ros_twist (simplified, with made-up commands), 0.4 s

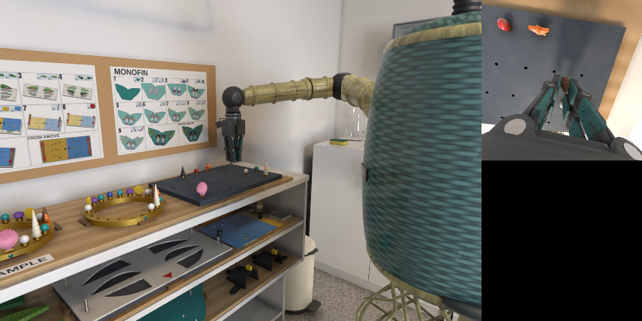R 596 -509 914, 0 0 -100, -65 -76 0, 15. Base. Camera 332 661 1162, 19 -96 -21, -98 -20 0

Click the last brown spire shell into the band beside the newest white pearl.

twist: {linear: {x: 0.102, y: 0.208, z: 0.035}, angular: {x: 0.01, y: 0.00, z: 0.05}}
gripper: {position: 0.000}
cmd_vel: {linear: {x: 0.000, y: 0.000}, angular: {z: 0.000}}
